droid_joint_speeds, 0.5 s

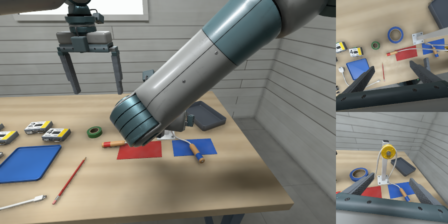R joints 135 0 -115 125 -109 87 -44, 573 7 185, 83 -19 -52, -22 -98 2, 128. L joints 130 35 -110 87 121 -97 48, 609 236 259, 0 0 -100, 0 -100 0, 128. Torso joints 571. Camera 145 4 468, 85 2 -53, 2 -100 0

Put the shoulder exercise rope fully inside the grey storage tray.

[-0.01, -0.07, -0.02, -0.05, -0.02, 0.03, 0.03, 0.00, 0.00, 0.00, 0.00, 0.00, 0.00, 0.00, 0.00, 0.00, 0.000]
